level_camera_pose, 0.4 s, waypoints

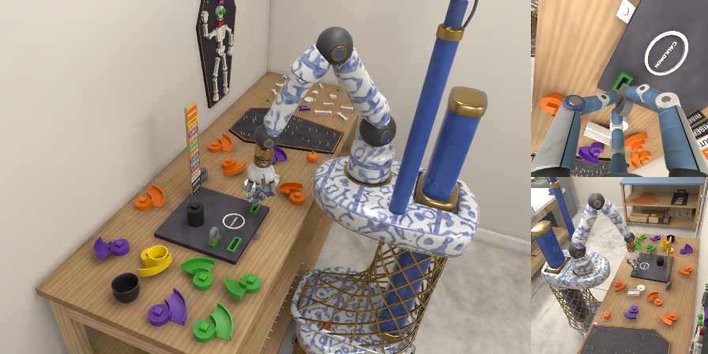R 17 915 1130, -7 99 10, -92 -10 38, 22, tips 0 -13 143, 20 7 145, -21 8 145. Base. Camera 999, 3 59 80, 100 -5 0
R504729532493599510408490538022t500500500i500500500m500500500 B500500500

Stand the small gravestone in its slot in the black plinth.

R504729532493599509408490538008t500500499i490499496m511498496 B500500501
